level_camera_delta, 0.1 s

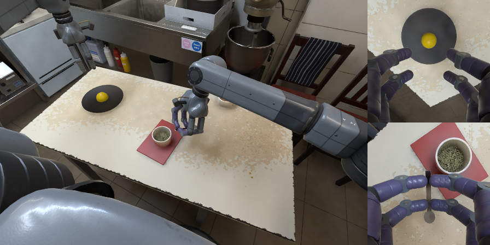R -6 567 413, -34 92 -19, -47 1 88, 2, tips 22 -11 156, 22 11 156, -22 11 156, -22 -11 156. L -443 455 704, 0 100 0, 54 0 -84, 56, tips 22 38 176, 22 -38 176, -22 -38 176, -22 38 176. Camera 675, 0 78 62, 100 0 0

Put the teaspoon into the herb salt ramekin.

R446493500496505510498t500502499i500496498m500496498r500505497 L500500500500500500499t500501500i500500500m500500500r500500500
